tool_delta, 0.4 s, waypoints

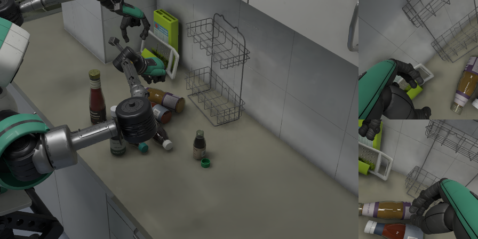R -84 1126 1677, -3 94 33, 82 -16 55, 0, tips 15 40 125, 24 54 125, 6 57 125, -10 40 66, -22 39 59. L -144 1044 1820, 0 100 0, -90 0 -44, 43, tips 15 -18 124, 24 -76 125, 6 -76 125, -10 -41 66, -22 -39 60. Camera 1287, 1 61 79, 100 -1 0

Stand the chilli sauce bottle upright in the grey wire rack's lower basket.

R494496525501487497551t500472500i500528500m500524500r500500500l500500500 L500500500500500500501t500500500i499500500m500500500r500501499l500500500
